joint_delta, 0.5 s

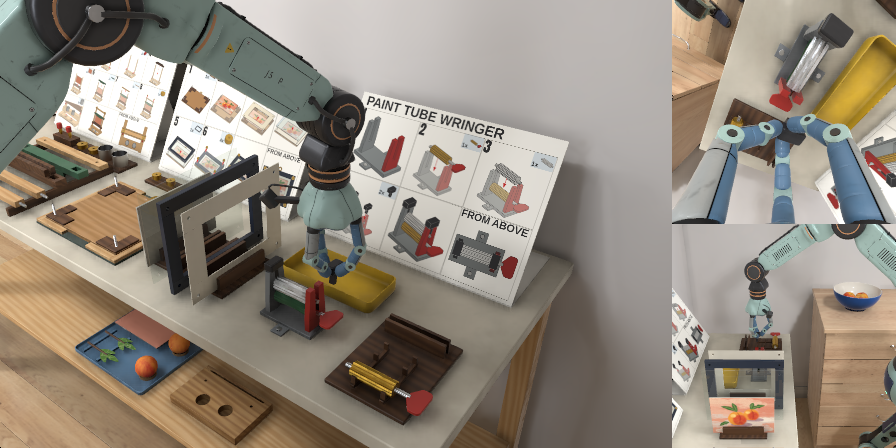R joints 2 37 83 0 52 -16, 562 -25 137, 0 0 -100, 97 24 0, 11, tips 0 -10 144, 13 5 145, -14 6 146. Torso joints 281. Base. Camera 63 -639 697, 55 66 -52, 77 -64 0

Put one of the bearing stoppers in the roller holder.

R585634289522561404522t500527480i461483463m541481462
